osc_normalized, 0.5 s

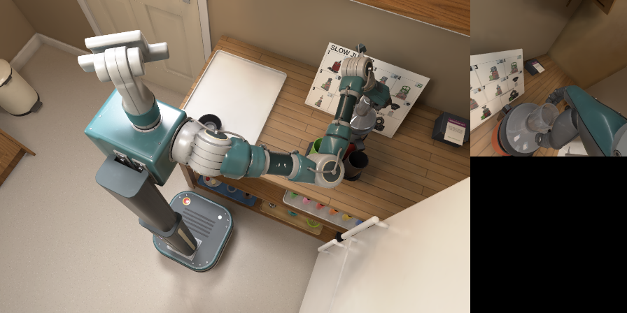R 557 -526 1150, 4 0 -100, 29 -96 1, 63, tips 15 8 124, 23 85 126, 6 86 126, -10 40 66, -22 39 59. Base. Camera -212 -374 2151, 35 17 -92, 43 -90 0

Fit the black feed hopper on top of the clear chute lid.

[0.003, 0.134, 0.332, 0.028, -0.009, 0.034, 0.07, -0.001, 0.067, 0.000, 0.000, -0.057, 0.000, 0.000, -0.071, 0.005, 0.000, 0.000, 0.000, 0.000, 0.000, 0.000, 0.000, 0.000, 0.000]
